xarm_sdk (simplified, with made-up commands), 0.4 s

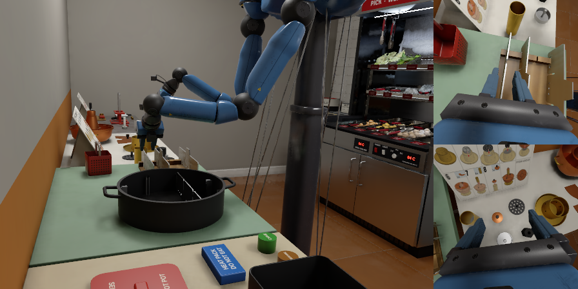R 523 -377 1013, 58 -21 -79, -6 -97 21, 94. L 570 11 915, 6 -61 -79, -99 -10 0, 32. Base. Camera 656 1339 1210, -26 -94 -21, -97 26 4
right.set_servo_cartesian([522.6, -376.8, 1013.0, 164.9, -35.2, 5.2])
right.set_gripper_position(850)
left.set_servo_cartesian([570.3, 10.6, 915.4, 179.7, -38.0, -84.0])
left.set_gripper_position(289)
base.move(0.0, 0.0, 0.0)

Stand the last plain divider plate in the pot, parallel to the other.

right.set_servo_cartesian([522.8, -376.8, 1006.6, 164.9, -35.2, 5.2])
left.set_servo_cartesian([570.5, 10.5, 909.1, 179.7, -38.0, -84.0])
